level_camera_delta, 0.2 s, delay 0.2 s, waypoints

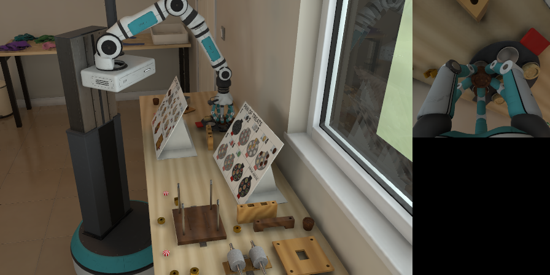R 85 852 1879, 0 100 0, 15 0 99, 36, tips 0 -26 146, 25 -8 146, 15 21 146, -15 21 146, -25 -9 146. Base. Camera 1773, 0 46 89, 100 0 0

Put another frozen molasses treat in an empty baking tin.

R500526500500500500498m500500500r500500500l500501500 B500500500
